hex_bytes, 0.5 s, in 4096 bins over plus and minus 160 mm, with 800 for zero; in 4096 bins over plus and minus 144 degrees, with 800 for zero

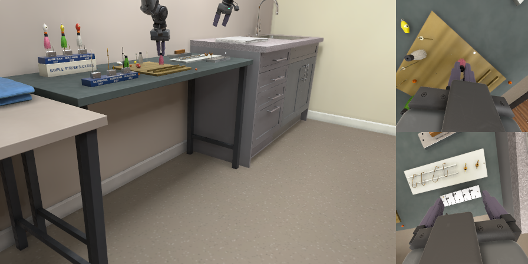R 140 57 2113, -27 94 21, 61 0 80, 94. L -191 204 1740, 2 98 21, 100 0 -8, 12. Base. Camera 1099, 1 35 94, 100 -3 0

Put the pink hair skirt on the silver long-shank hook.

8008008008008008000006347375327EC7EE890E5C800800800
